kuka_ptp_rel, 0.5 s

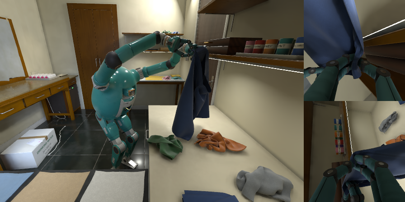R joints 141 52 -71 81 -124 75 55, 690 -67 1337, 95 6 -31, -30 -10 -95, 0, tips 0 -3 145, 12 8 145, -12 3 146. L joints 123 57 -54 80 61 -46 -80, 725 52 1336, 87 -48 -12, 48 76 44, 0, tips 0 12 145, 12 -2 147, -12 -3 146. Torso joints 402. Base. Camera 941 -865 1347, -51 79 -36, 84 55 1

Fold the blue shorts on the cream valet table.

R: PTP_REL {A1 -3.39, A2 2.21, A3 -1.93, A4 7.71, A5 -1.62, A6 -0.33, A7 6.47}
L: PTP_REL {A1 -5.42, A2 2.30, A3 -0.03, A4 7.28, A5 -4.90, A6 0.28, A7 6.31}
